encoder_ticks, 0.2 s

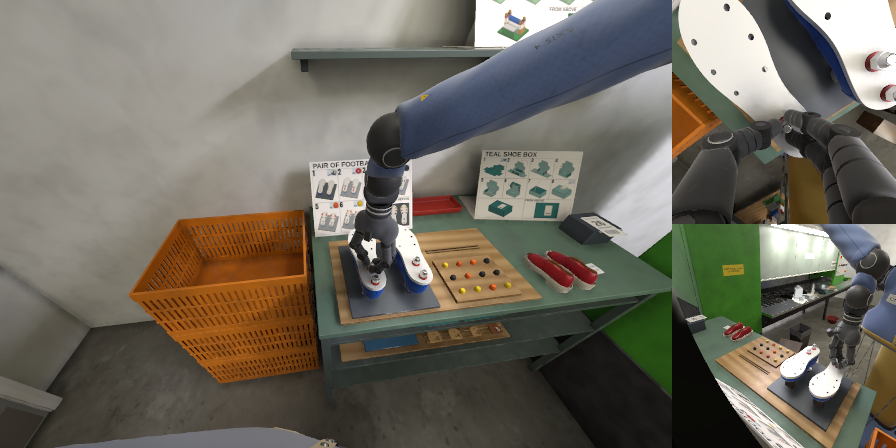R joints 126 8 -118 121 -54 19 -58, 564 94 149, 0 0 -100, -20 -98 0, 2, tips 0 -14 176, 15 9 176, -15 12 178. Torso joints 662. Base. Camera 136 29 638, 72 29 -64, 37 -93 0
3476,2138,709,3423,1437,2268,1389,2,0,-14,176,15,9,176,-15,12,178,662,0,0,2048

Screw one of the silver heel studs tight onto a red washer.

3457,2148,729,3422,1409,2260,1667,0,0,-4,171,15,5,175,-15,1,174,662,0,0,2048
